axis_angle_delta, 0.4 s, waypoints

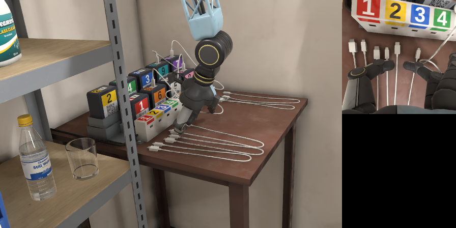R 626 -101 28, 42 -13 -90, -10 -99 10, 19, tips 0 -22 158, 30 124 157, 0 20 160, -30 124 157. Base. Camera 191 822 484, 43 -82 -37, -90 -43 -9

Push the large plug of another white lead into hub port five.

position: 0.8 0.0 -1.9; rotation: 0.46 -0.26 -0.85 1.0; gripper: 2.0; thumb: 0.0 0.0 0.0; index: 0.0 0.1 0.0; middle: 0.0 0.0 0.0; ring: 0.0 0.0 0.0
base: 0.0 0.0 0.0
